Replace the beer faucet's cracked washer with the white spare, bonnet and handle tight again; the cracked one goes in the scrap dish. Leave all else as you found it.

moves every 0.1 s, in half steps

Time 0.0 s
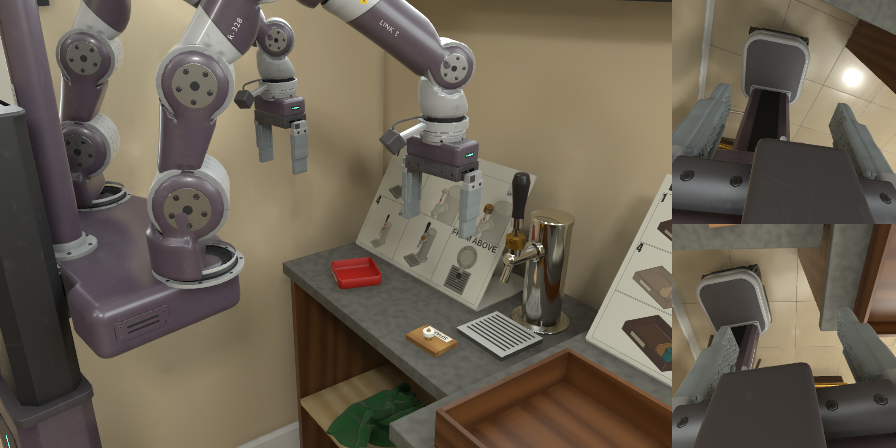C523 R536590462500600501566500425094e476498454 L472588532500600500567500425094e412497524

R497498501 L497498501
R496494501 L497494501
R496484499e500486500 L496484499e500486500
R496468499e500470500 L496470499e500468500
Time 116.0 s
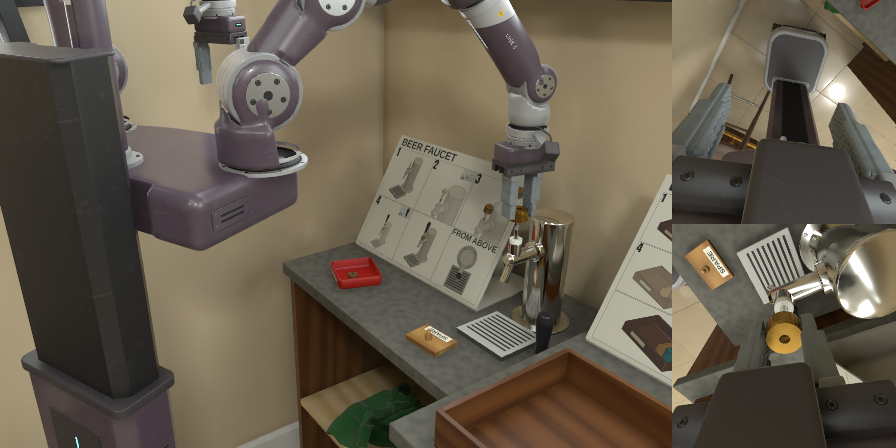C523 R579605506500600500595500532032e532499490 L442556565500600500584500445094e399460526

R497508498
R498508499
R497508501
R497510501
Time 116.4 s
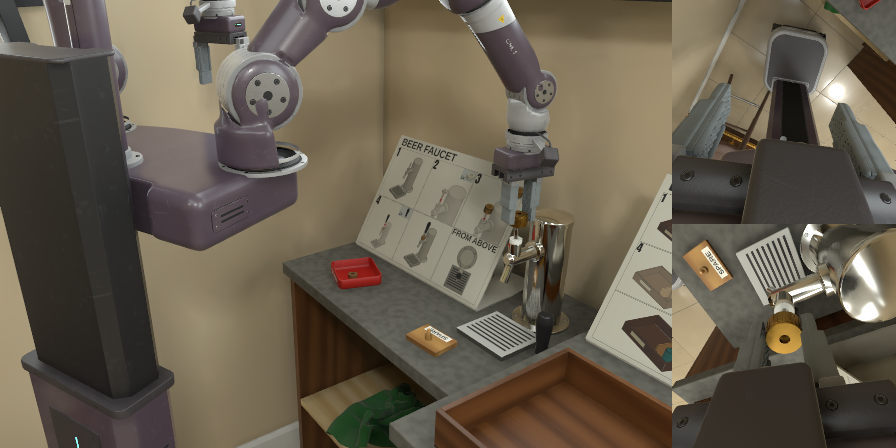C523 R579607506500600500595500532032e532501490 L442556565500600500584500445094e399460526

R497510501
R498508499
R497508498
R497508498
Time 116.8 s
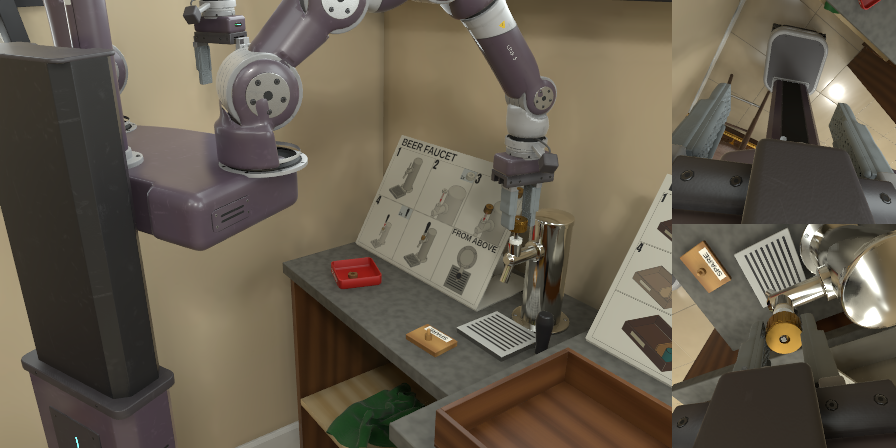C523 R579610506500600500595500532032e533502491 L442556565500600500584500445094e398460526

R496508499
R497508501
R497510501
R498510499
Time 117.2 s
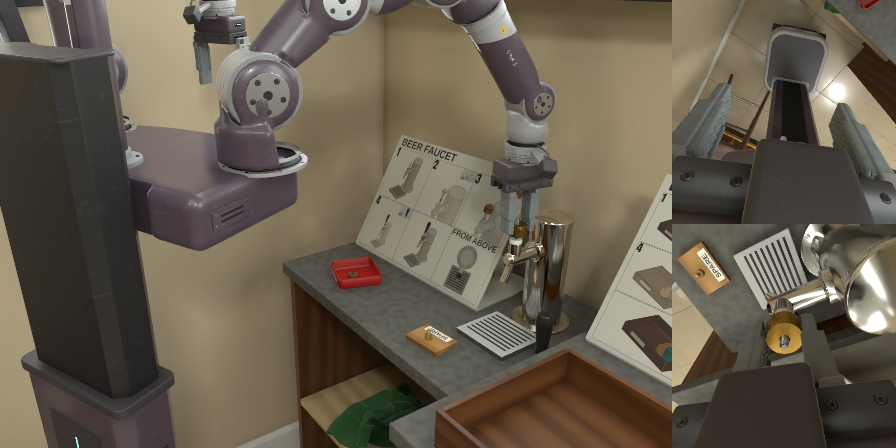C523 R579612506500600500595500532032e534504491 L442556565500600500584500445094e398460526

R497508498
R496508499
R496508499
R497498501
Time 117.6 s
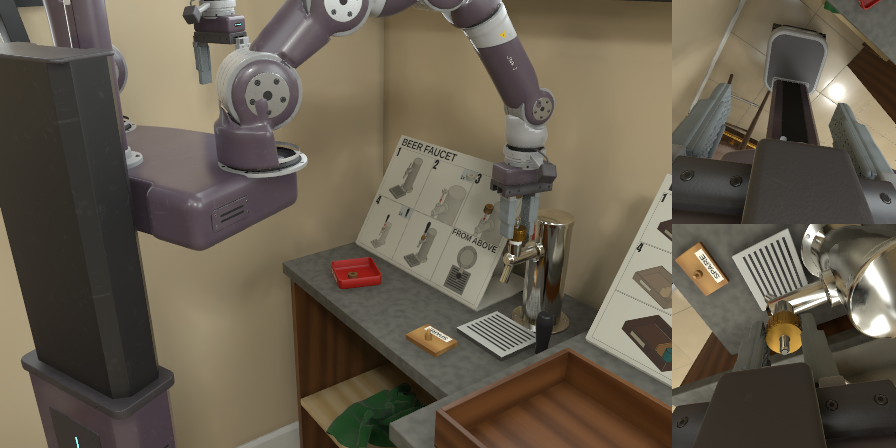C523 R579614506500600500595500532032e535505491 L441556565500600500584500445094e399460526

hold
hold
hold
hold
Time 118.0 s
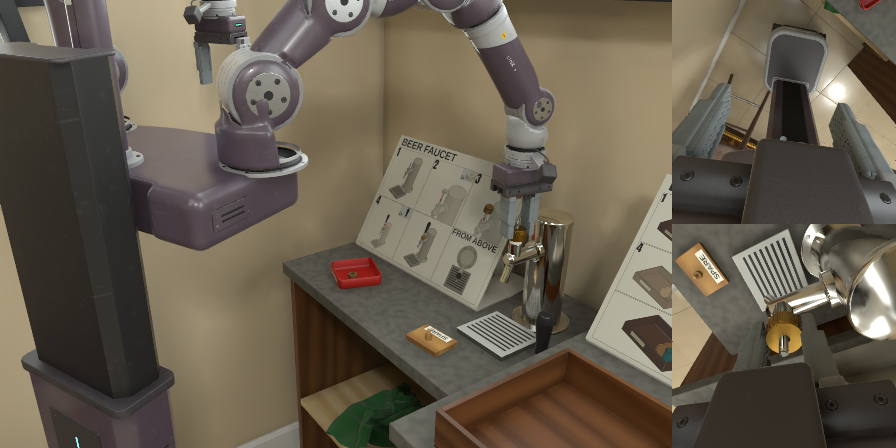C523 R579614506500600500595500532032e535505491 L442556565500600500584500445094e399460526

hold
hold
R498500499
R498504499
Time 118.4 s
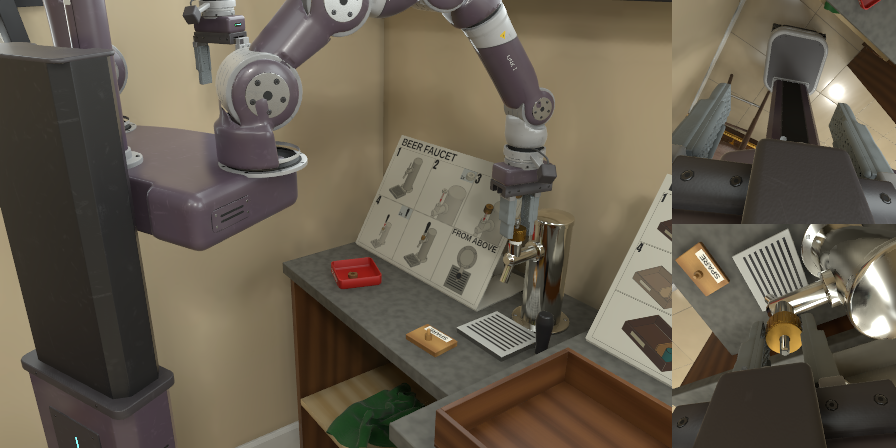C523 R579614506500600500595500532032e535505491 L442556565500600500584500445094e399460526

R496506499
R496506499
R497506498
R498506499
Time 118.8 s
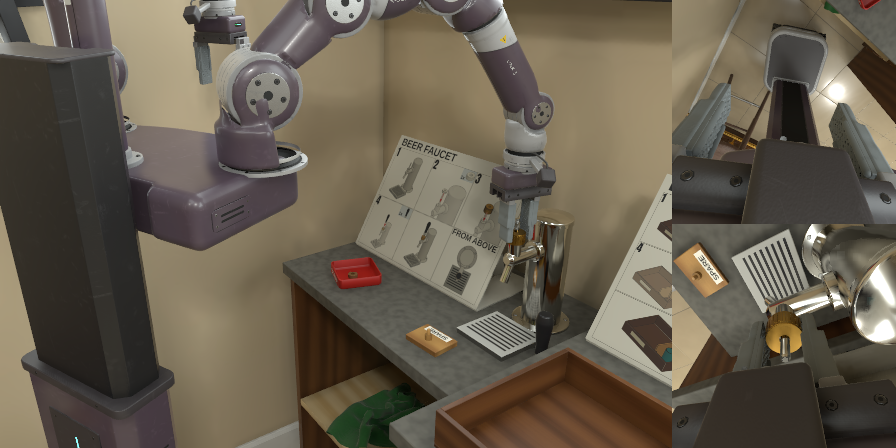C523 R579616506500600500595500532032e535506491 L442556565500600500584500445094e398460526

R497506501
R497506501
R498504499
hold
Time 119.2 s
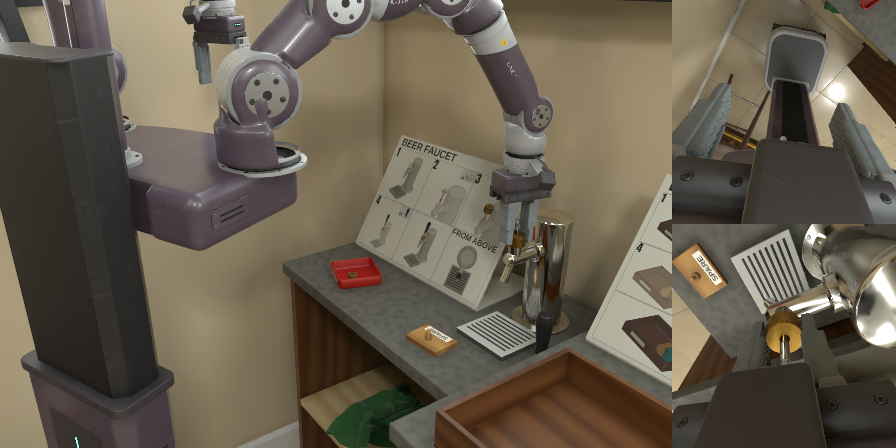C523 R579617506500600500595500532032e536507492 L441556565500600500584500445094e399460526

hold
R498498499
hold
hold
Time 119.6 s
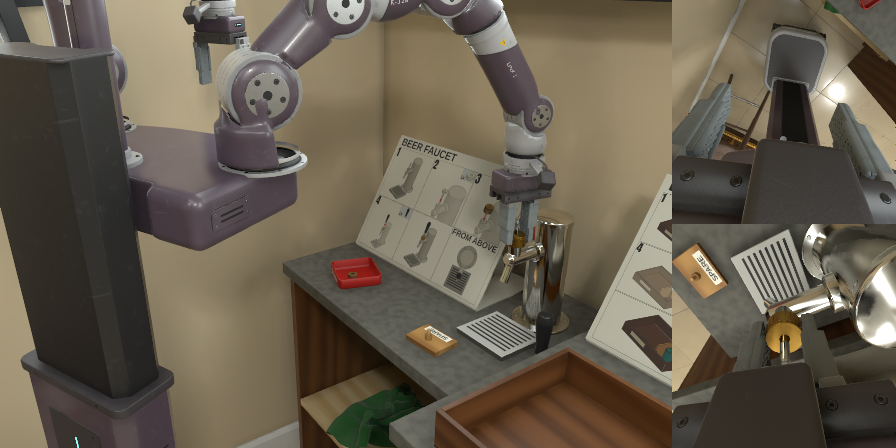C523 R579617506500600500595500532032e535507492 L442556565500600500584500445094e399460526

hold
hold
hold
R498500499500544500500
R498500499500588500500
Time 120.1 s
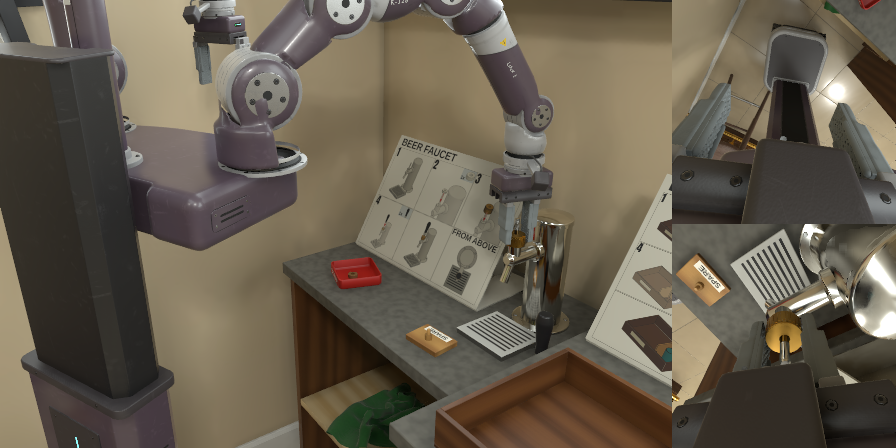C523 R579617506500600500599500513032e535507492 L441556565500600500584500445094e399460526

R498500499500610500500
R498502499500612500500
R498502499500612500500
R498502499500612500500
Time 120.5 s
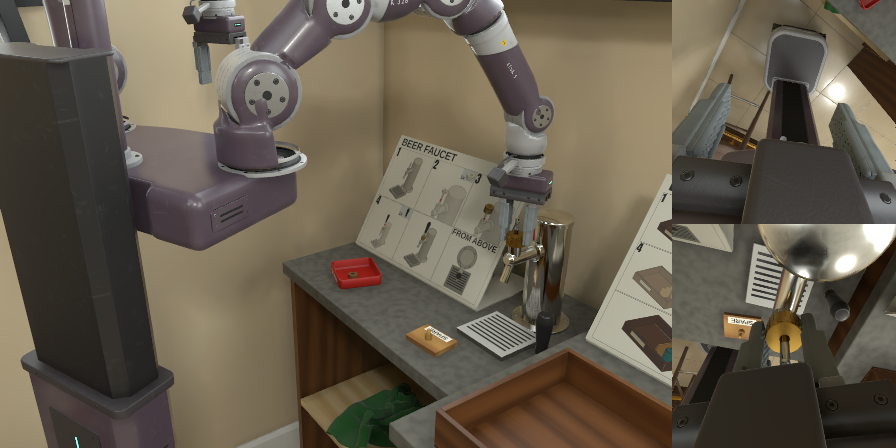C523 R579617506500600500578500437032e536508491 L441556565500600500584500445094e399460526

R498502499498610499500
R498502499498610499500
R498502499498610499500
R498502499498610499500
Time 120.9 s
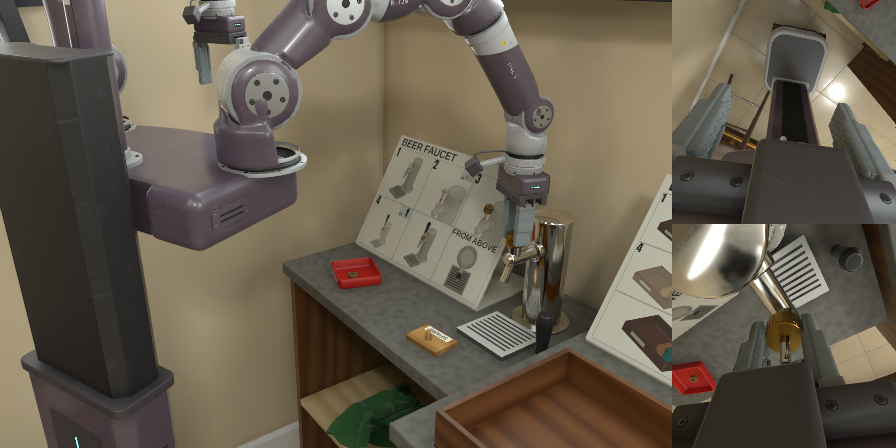C523 R579617506500600500510500400032e536508491 L441556565500600500584500445094e399460526

R498502499498612499500
R498502499498612499500
R498502499498610499500
R498502499498612499500
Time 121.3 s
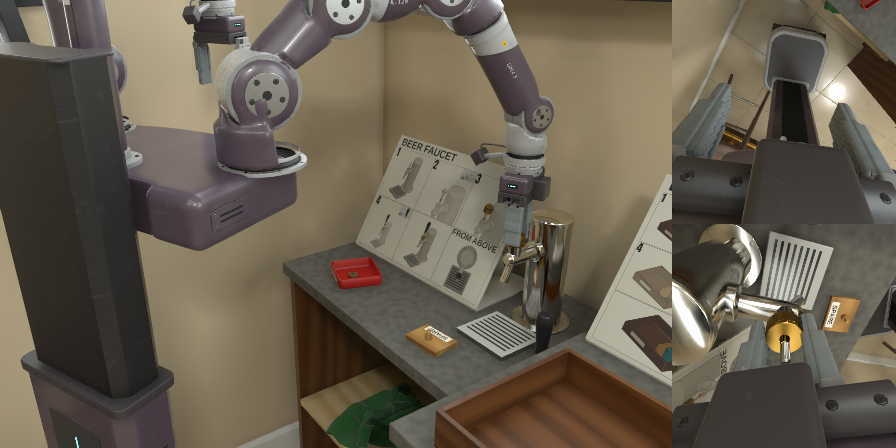C523 R579617506500600500435500424032e536508491 L441556565500600500584500445094e399460526

R498502499498612499500
R498502499498610499500
R498502499498610499500
R498502499500612500500
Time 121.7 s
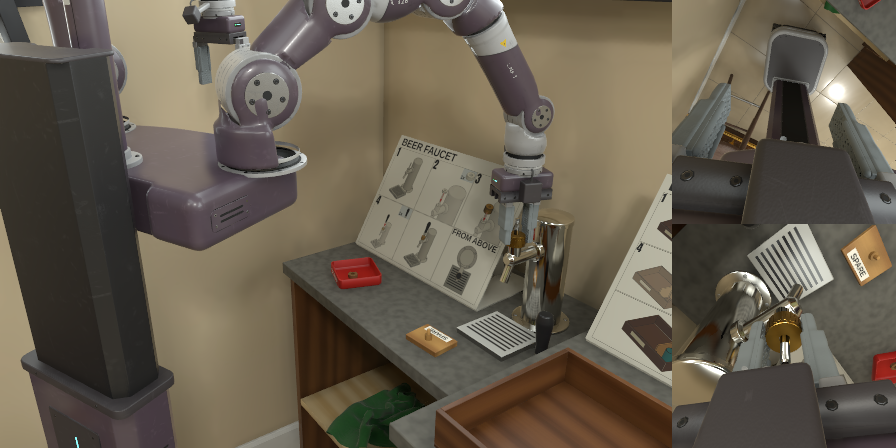C523 R579617506500600500400500494032e536508492 L441556565500600500584500445094e399460526

R498502499500610500500
R498502499498610499500
R498502499498612499500
R498502499498604499500
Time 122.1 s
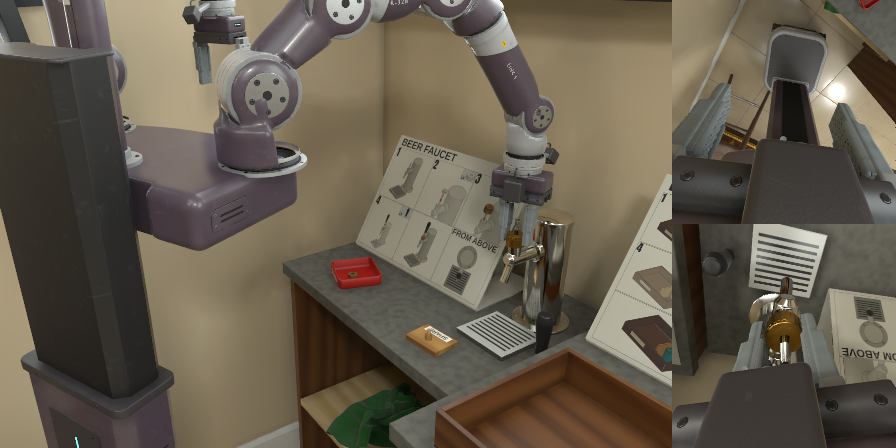C523 R579617506499600500426499567032e536508491 L441556565500600500584500445094e399460526

R498502499498566499500
R498500499498526499500
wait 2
R498498499500500500500
hold
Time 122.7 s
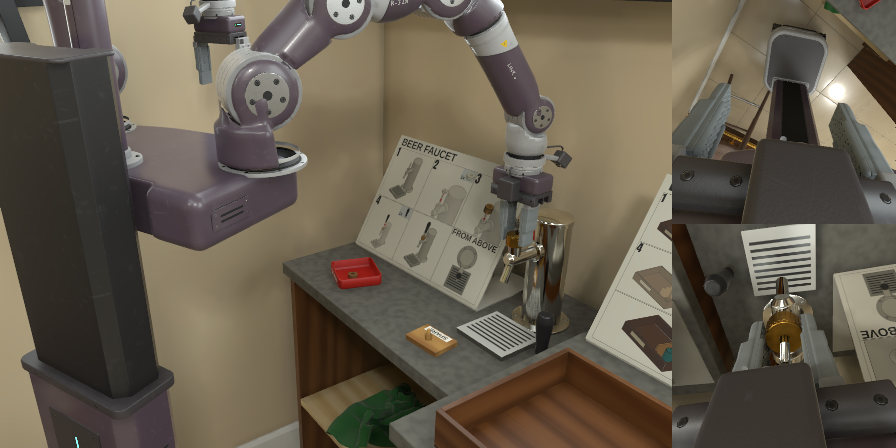C523 R579617506499600500441499581032e536508491 L442556565500600500584500445094e399460526

hold
hold
R498498499500500500512
hold
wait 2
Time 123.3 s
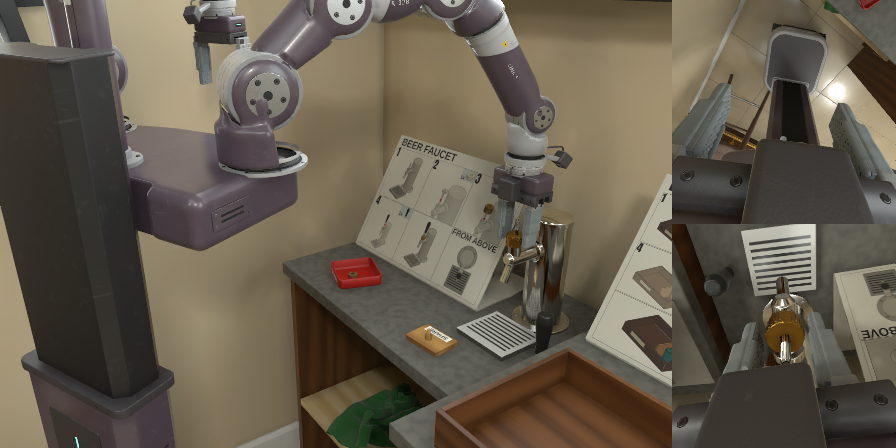C523 R579618506499600500441499581044e536508491 L442556565500600500584500445094e399460526

R496498499500496500500
R496498499501462498500
R496498499501420498500
R498498499500394500500
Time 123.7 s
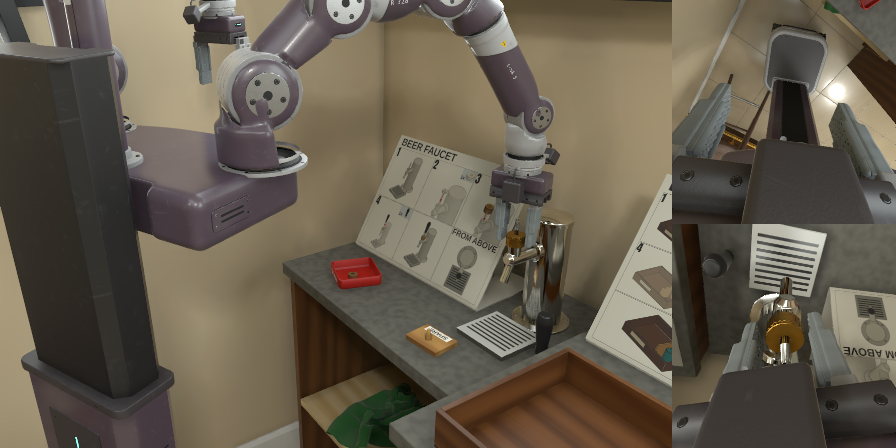C523 R579618506500600500416500554044e535508491 L442556565500600500584500445094e398460526

R498498499500390500500
R498498499500388500500
R496496499500388500500
R496496499500388500500
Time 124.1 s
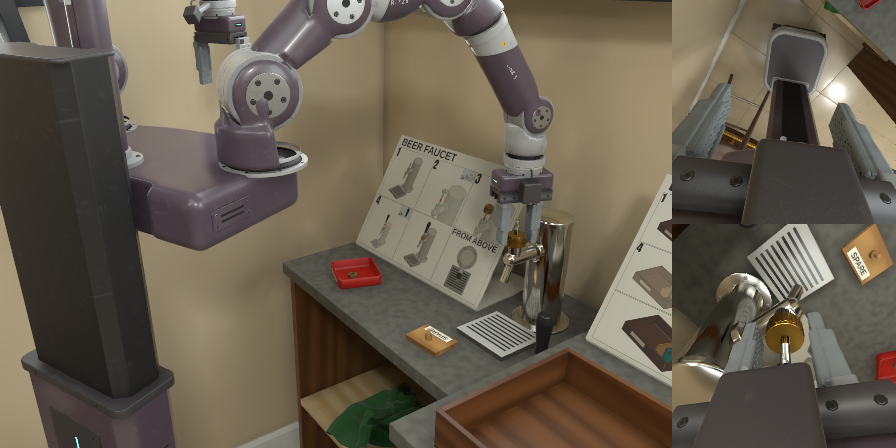C523 R579617506500600500403500476044e535508492 L442556565500600500584500445094e399460526

R497498501502388501500
R498498499502388501500
R498498499500388500500
R498498499500388500500
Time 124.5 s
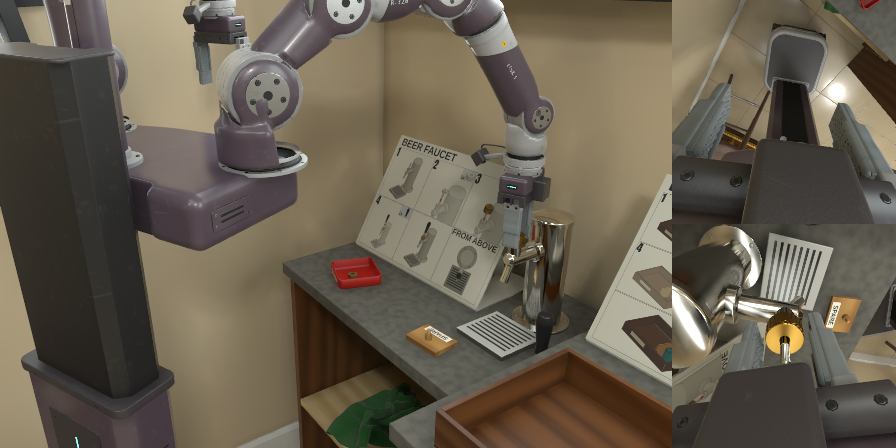C523 R579618506500600500450500413044e535508491 L442556565500600500584500445094e398460526

R496498499500386500500
R496496499500386500500
R497496501500388500500
R498498499500388500500
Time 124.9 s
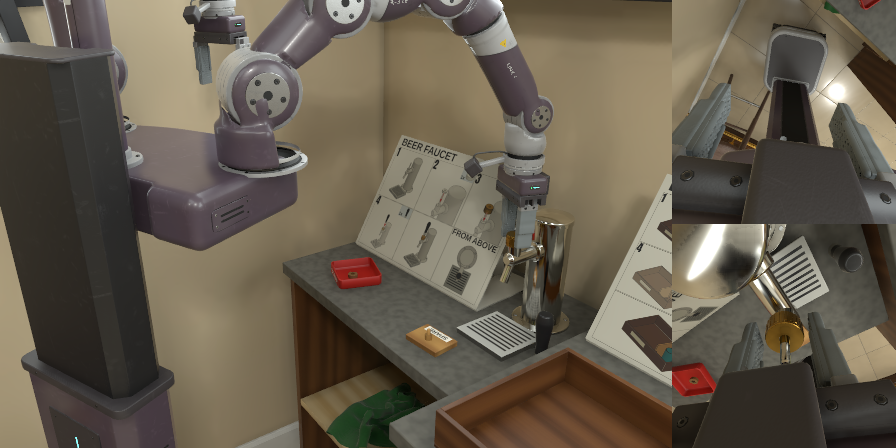C523 R579617506500600500529500404044e535508491 L442556565500600500584500445094e398460526

R498498499500388500500
R497498498499388502500
R496498499499388502500
R497498501500388500500
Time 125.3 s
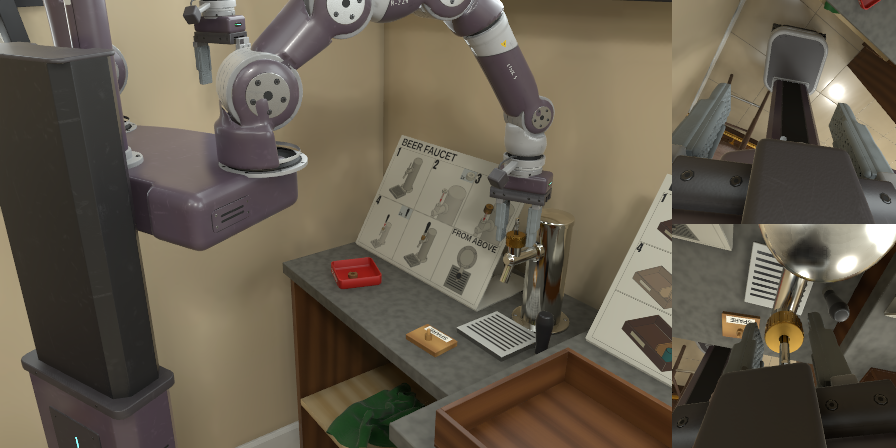C523 R579618506500600500589500455044e535508492 L442556565500600500584500445094e398460526

R497496501502388501500
R498496499500388500500
R498498499500388500500
R497498501500388500500
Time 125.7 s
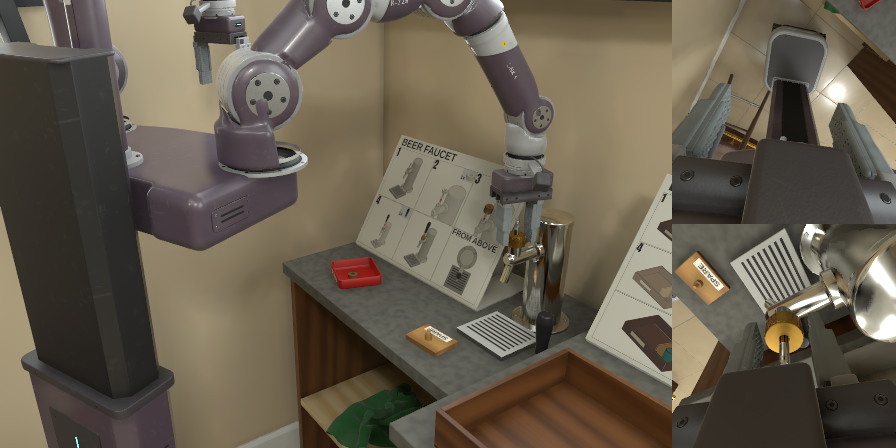C523 R579618506500600500594500534044e535508492 L442556565500600500584500445094e398460526

R497498501500388500500
R497498498502388501500
R497498498502388501500
R498496499500386500500
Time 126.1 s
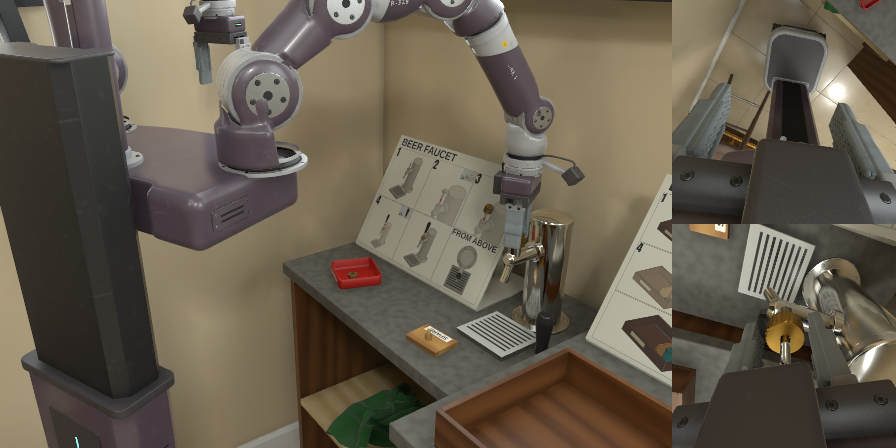C523 R579618506499600500540500591044e536508491 L442556565500600500584500445094e398460526

R497496501501392498500
R497498501500424500500
R497498498500466500500
hold
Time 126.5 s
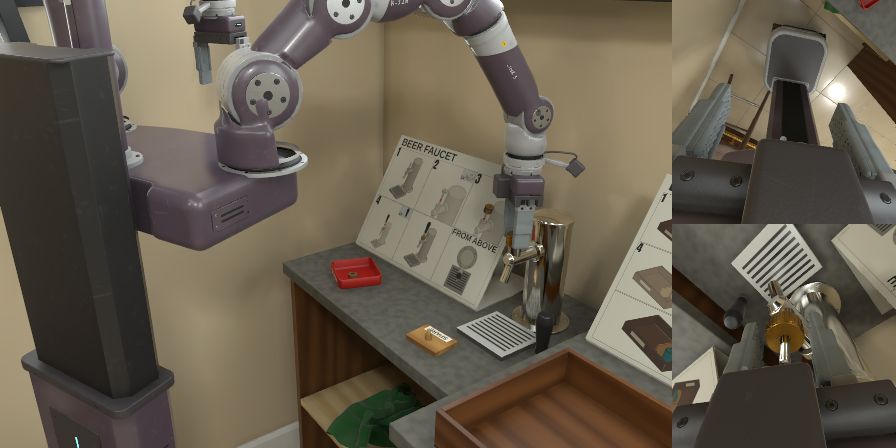C523 R579618506500600500497500600044e535508492 L442556565500600500584500445094e398460526

hold
R497498501500502500460
R497498501500500500460
R497498501500500500465
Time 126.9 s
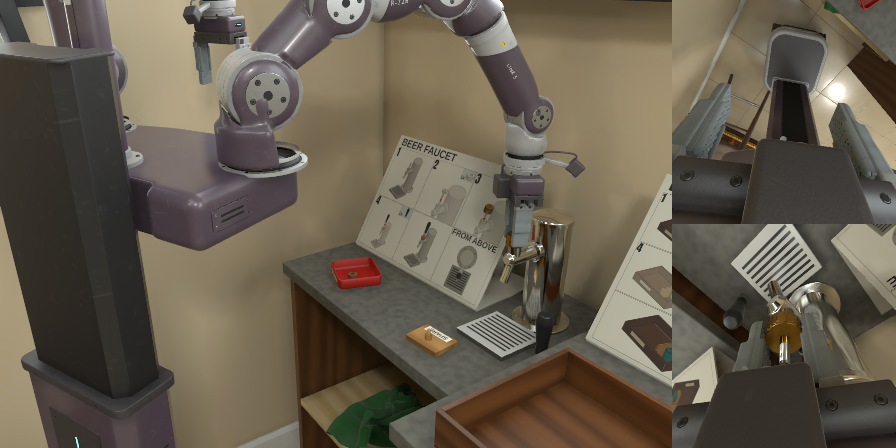C523 R579618506500600500497500600032e535508492 L442556565500600500584500445094e398460526

hold
R498498499500504500500
R498498499501536498500
R497496501501580498500
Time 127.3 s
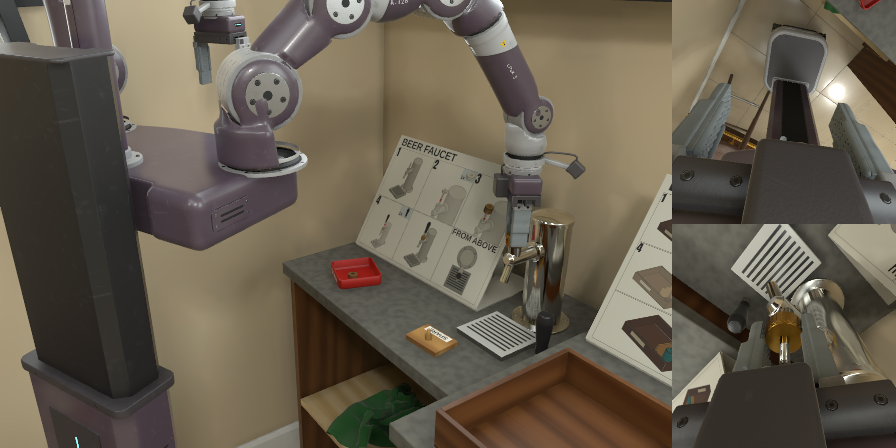C523 R579618506500600500514500599032e535508491 L441556565500600500584500445094e398460526

R497496501500606500500
R497496501500612500500
R497496501500612500500
R498496499498612499500
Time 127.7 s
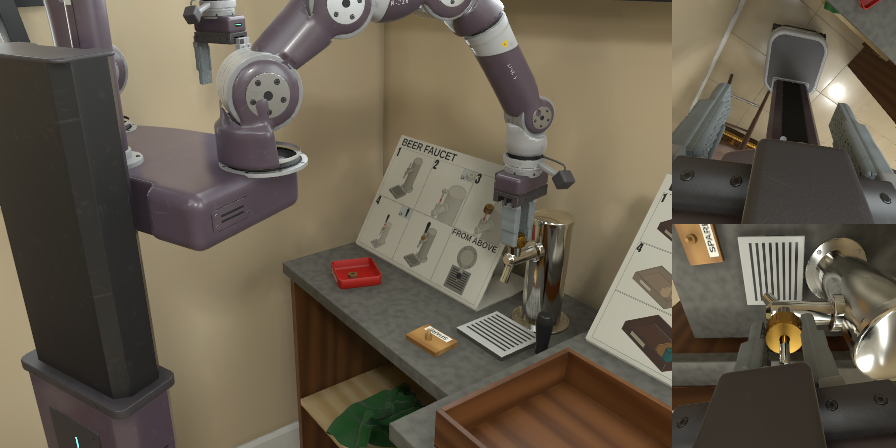C523 R579618506500600500581500558032e535508491 L442556565500600500584500445094e398460526

R498496499498612499500
R497496501498612499500
R497496501500614500500
R497496501501612498500
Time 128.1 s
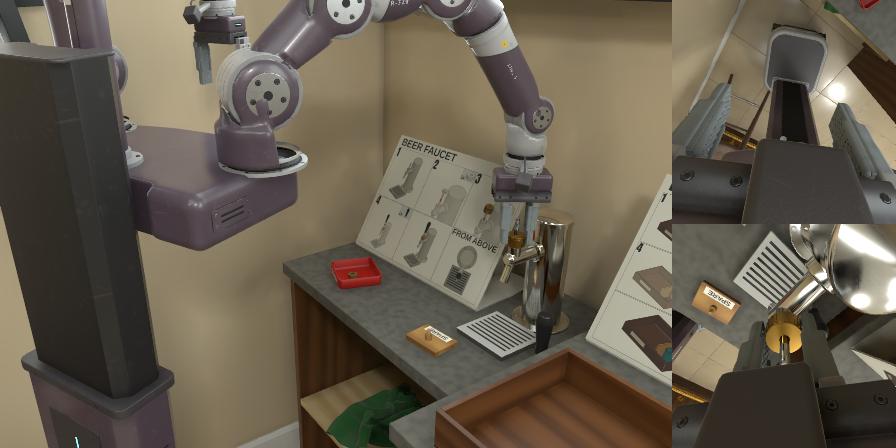C523 R579618506500600500598500481032e535508492 L442556565500600500584500445094e398460526

R497496501499612497500
R498496499498612499500
R498496499500614500500
R498496499499614497500
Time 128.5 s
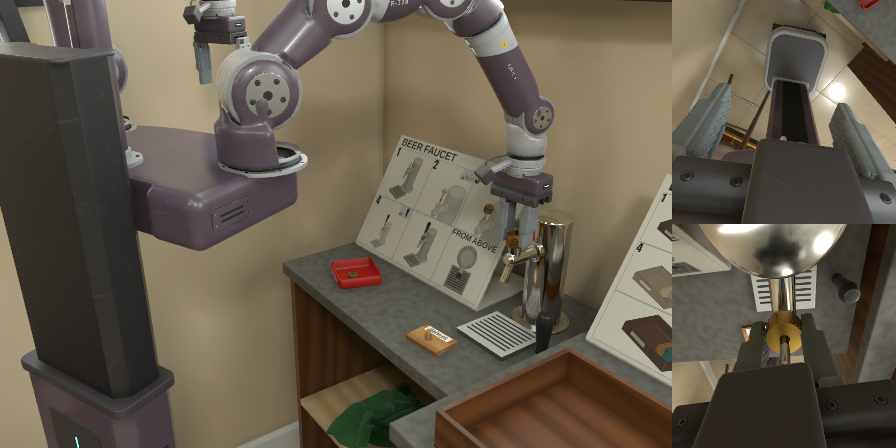C523 R579618506499600500553501415032e536508491 L442556565500600500584500445094e399460526

R498496499499614497500
R497496501499612497500
R497496501498612499500
R498496499500612500500
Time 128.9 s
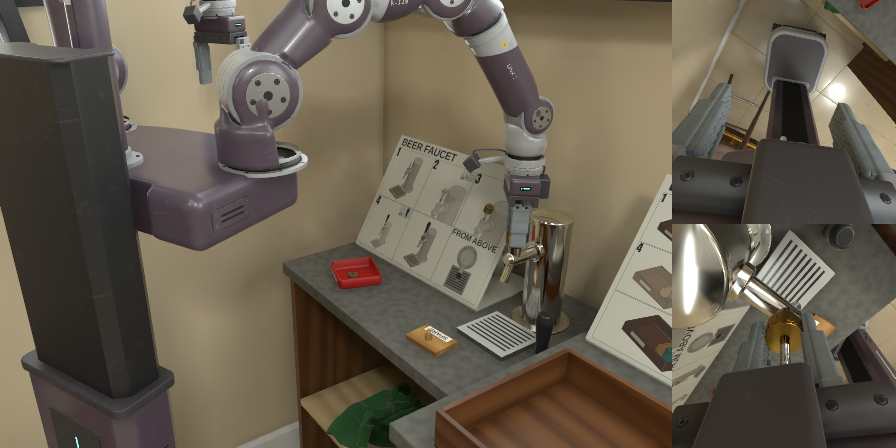C523 R579618506500600500476500403032e535508491 L442556565500600500584500445094e398460526

R498496499498612499500
R498496499498614499500
R498496499498612499500
R498496499500612500500
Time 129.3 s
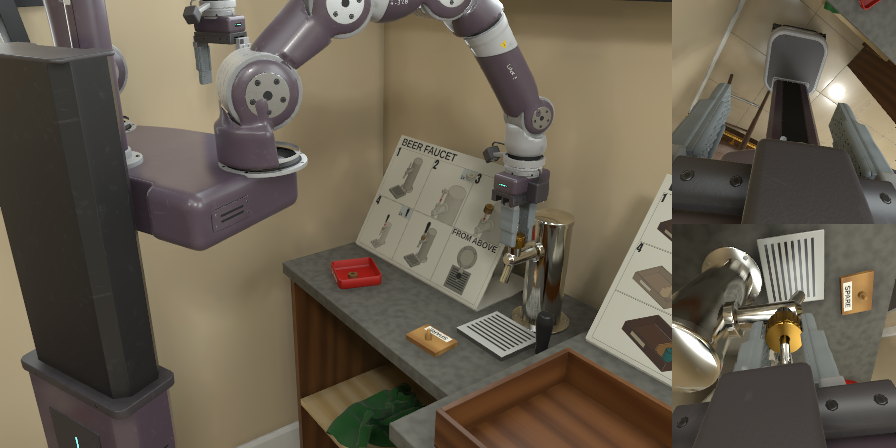C523 R579618506500600500413500451032e535508491 L442556565500600500584500445094e399460526

R498498499498610499500
R498498499498612499500
R498498499498614499500
R498498499500612500500
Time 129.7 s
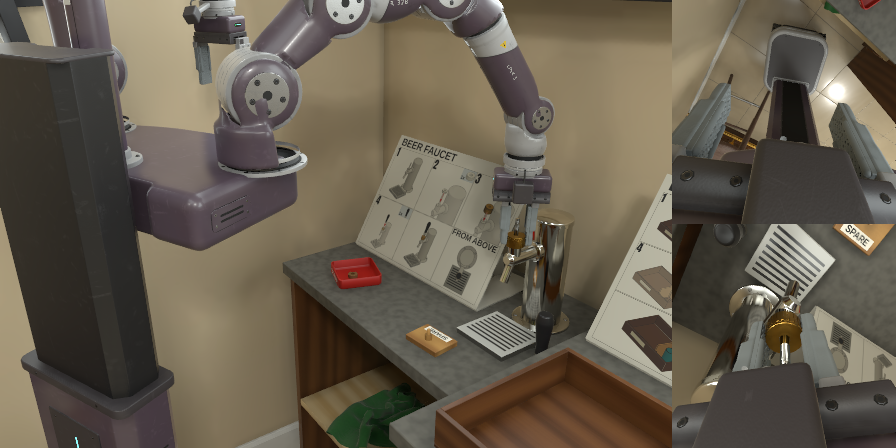C523 R579618506500600500404500529032e535508491 L441556565500600500584500445094e399460526

R498498499501612498500
R498498499499610497500
R498496499498578499500
R498496499498534499500
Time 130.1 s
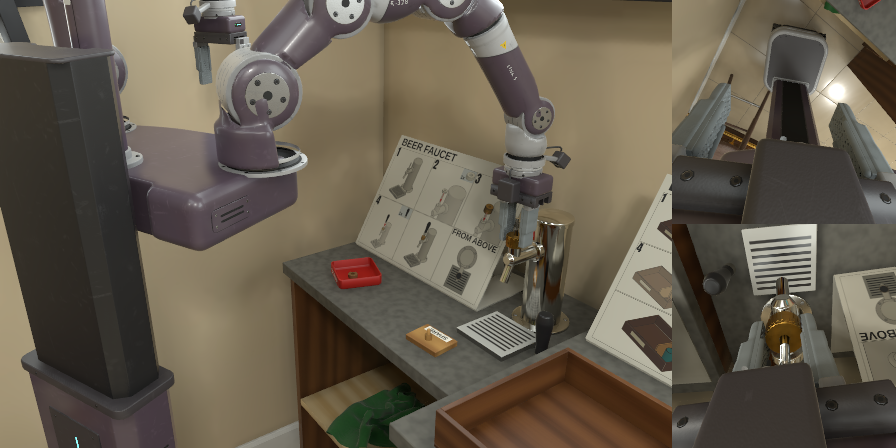C523 R579618506499600500441499581032e535508491 L442556565500600500584500445094e399460526

hold
hold
R498496499498500499512
hold
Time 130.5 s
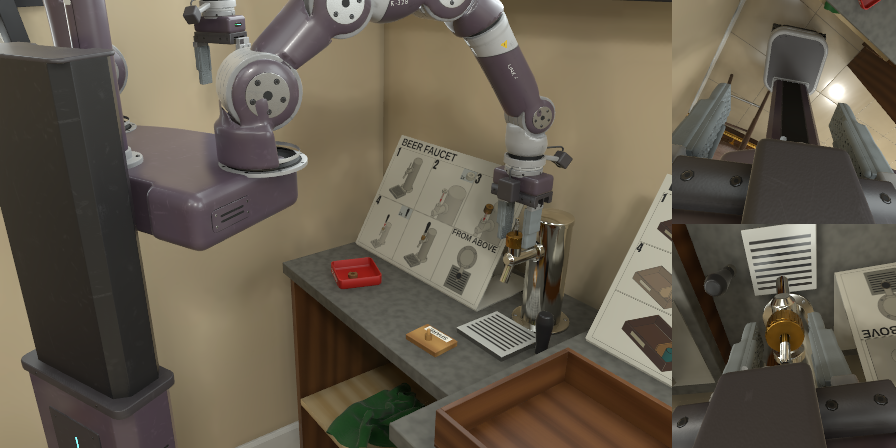C523 R580618506500600500442500581044e535508491 L442556565500600500584500445094e399460526

R496498499
hold
R496498499501482498500
R496498499500442500500
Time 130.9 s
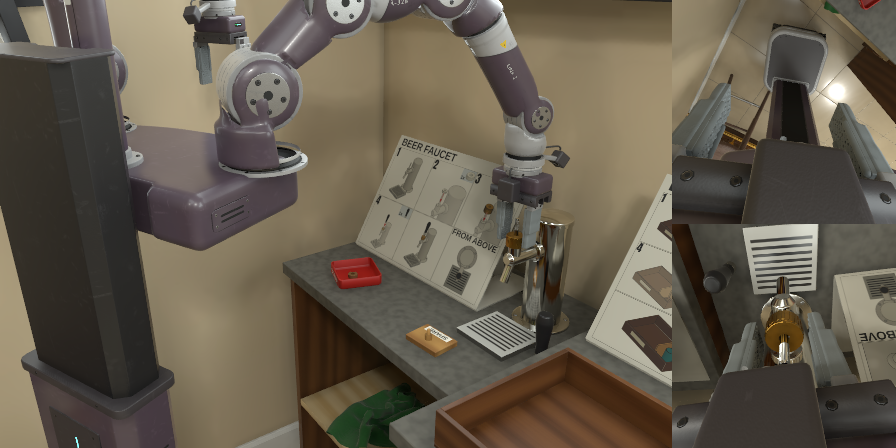C523 R579618506500600500434500575044e535508492 L442556565500600500584500445094e399460526

R497498498500406500500
R498498499502390501500
R498498499502388501500
R497496501500386500500
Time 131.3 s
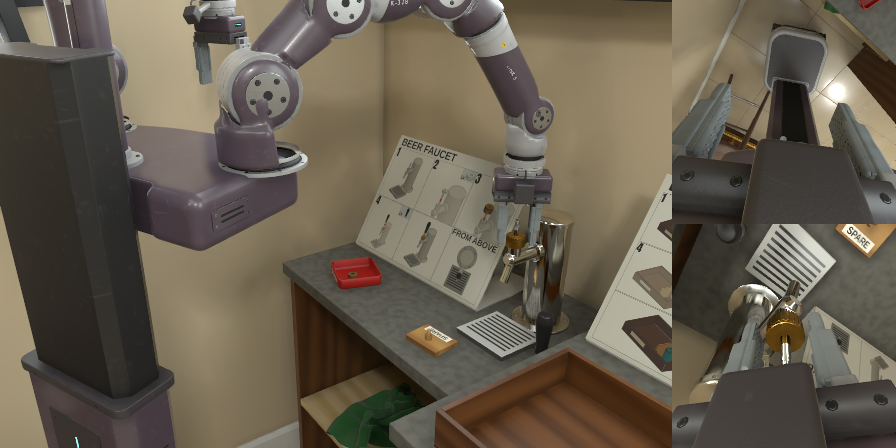C523 R579618506500600500400500507044e535508491 L442556565500600500584500445094e399460526

R496496499500388500500
R496498499500388500500
R498498499500388500500
R498498499500386500500
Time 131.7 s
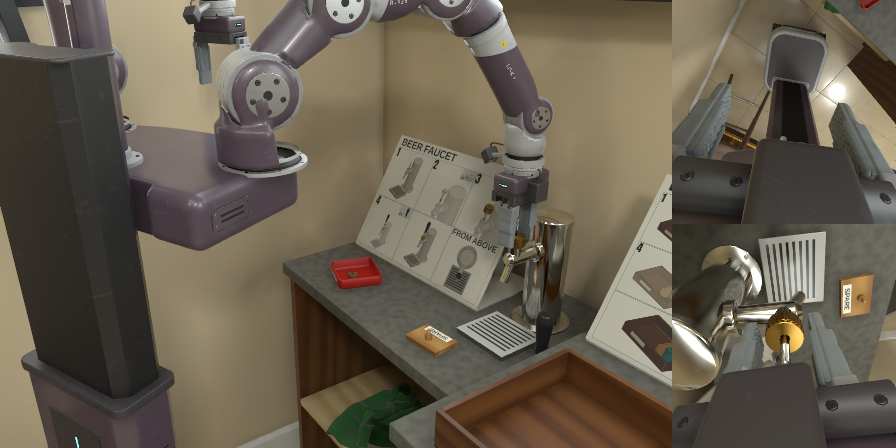C523 R579618506500600500427500432044e535508492 L442556565500600500584500445094e398460526

R498498499502388501500
R496498499502388501500
R496496499500388500500
R496496499500388500500
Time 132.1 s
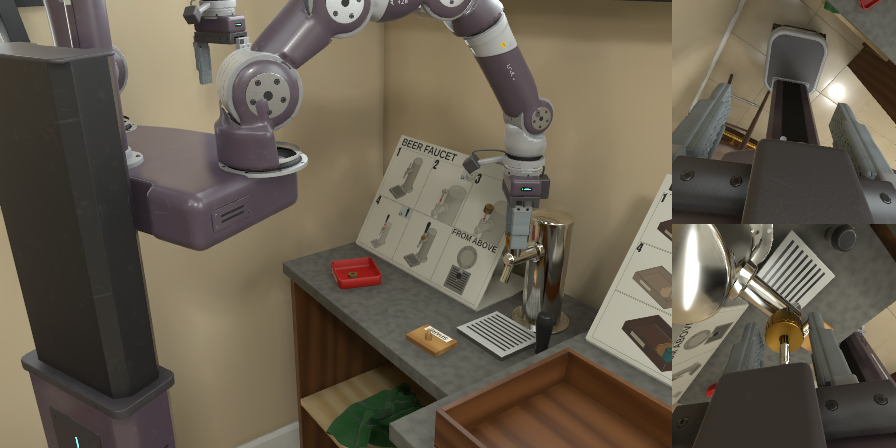C523 R579618506500600500499500400044e535508491 L442556565500600500584500445094e398460526

R498496499500390500500
R498498499500388500500
R498498499500386500500
R497498501500388500500
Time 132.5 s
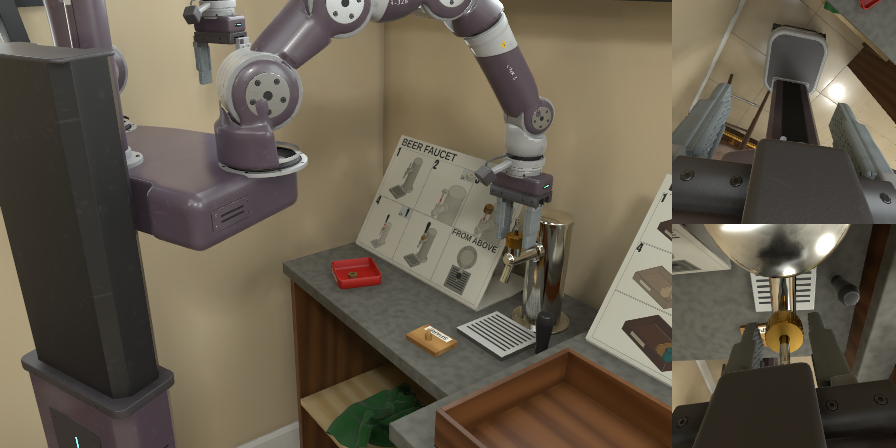C523 R579618506500600500572500430044e535508491 L442556565500600500584500445094e399460526

R497498501500388500500
R497498501500388500500
R498498499500388500500
R497498498500388500500
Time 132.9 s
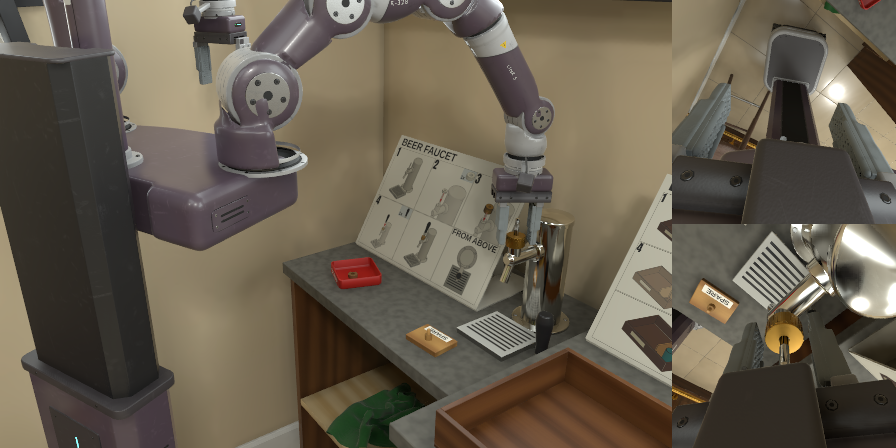C523 R579618506500600500600500504044e535508491 L442556565500600500584500445094e398460526

R497498498500388500500
R496496499500388500500
R497496501500388500500
R497498501500388500500
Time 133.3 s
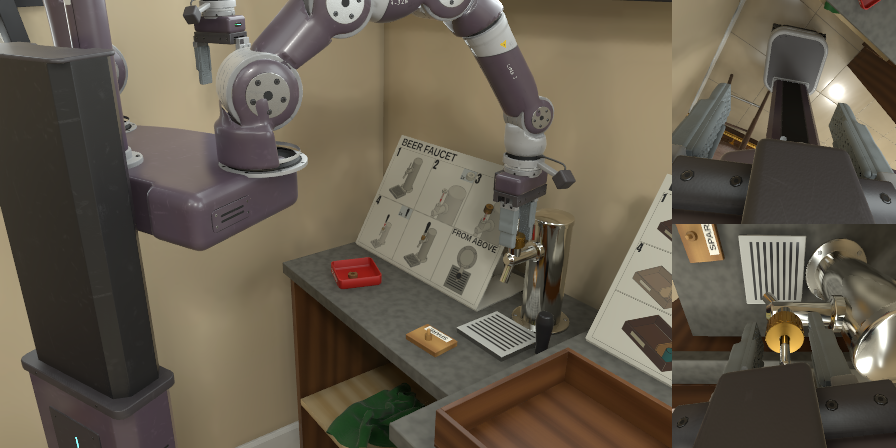C523 R579618506500600500566500575044e535508492 L442556565500600500584500445094e398460526

R498498499500386500500
R498498499502388501500
R498496499502406501500
R496498499501448498500
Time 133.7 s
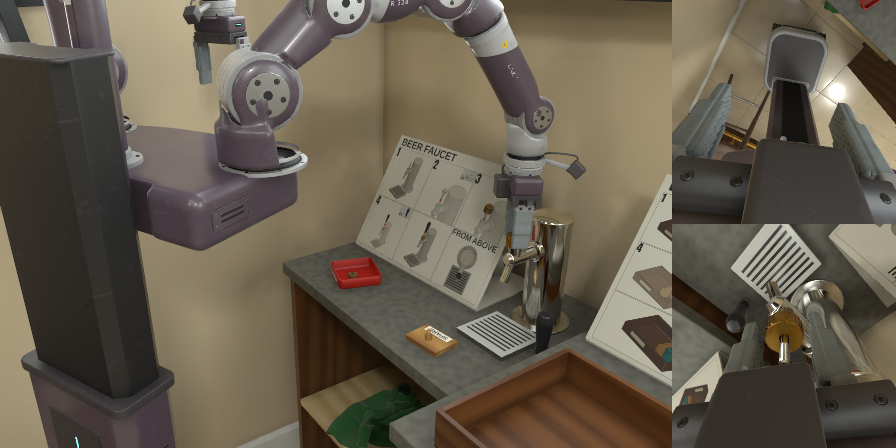C523 R579618506500600500500500600044e535508491 L442556565500600500584500445094e398460526

R496498499501482498500
hold
hold
R498498499500502500460
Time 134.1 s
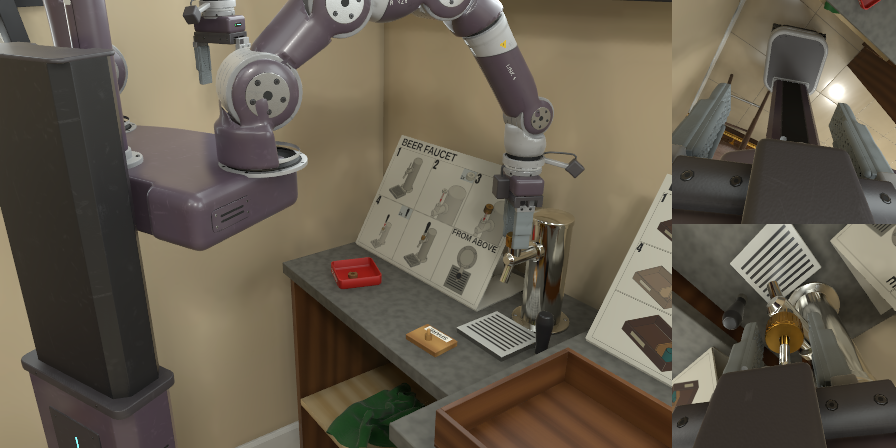C523 R579618506500600500497500600044e535508491 L442556565500600500584500445094e398460526

R498498499500500500460
R498496499500500500468
hold
R498496499500518500500
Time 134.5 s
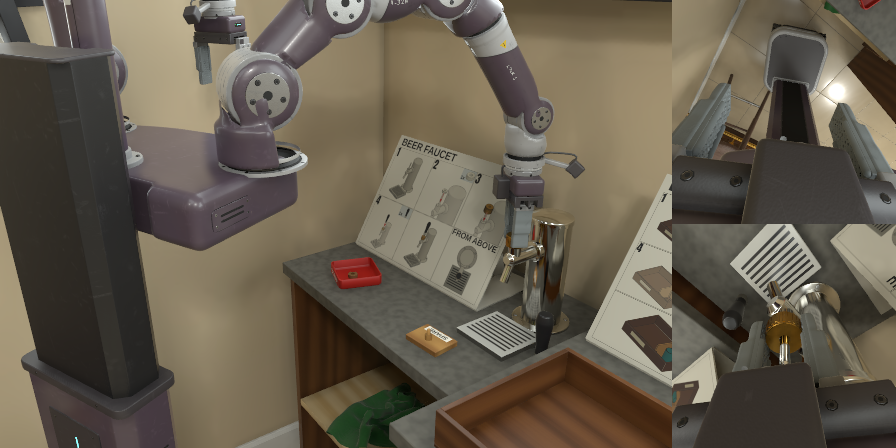C523 R579618506500600500498500600032e535508491 L442556565500600500584500445094e398460526

R498496499500558500500
R498496499498594499500
R498496499498610499500
R498496499498612499500
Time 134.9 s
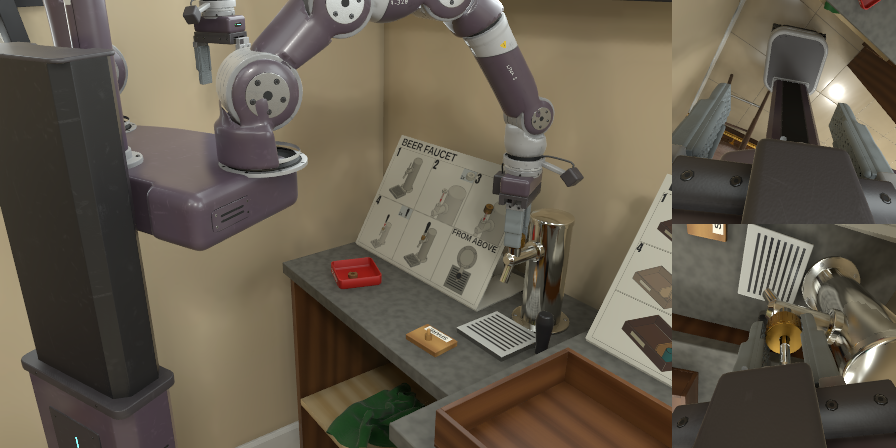C523 R579618506500600501560500580032e535508491 L442556565500600500584500445094e398460526

R498496499498612499500
R498496499498614499500
R498496499498612499500
R498496499500612500500
